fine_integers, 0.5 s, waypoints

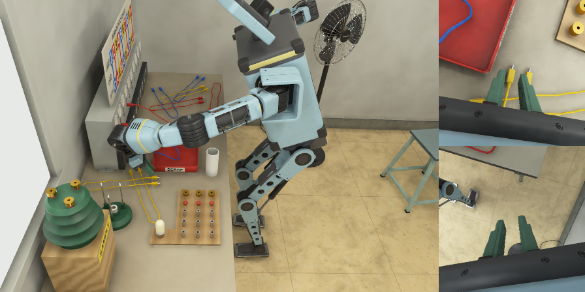R 108 -552 102, 22 12 -97, 49 -87 0, 22. L 514 312 47, -50 -7 -86, -16 99 1, 22. Base. Camera 313 1429 1117, -4 -77 -64, -100 1 6
10793,-55240,10190,-29595,-7799,-3723,2170,51372,31223,4730,2069,-26039,456,2227,0,0,0

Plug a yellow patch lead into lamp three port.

10802,-55227,10188,-29595,-7798,-3717,2170,50983,31183,1828,1853,-26022,397,2227,0,15,1
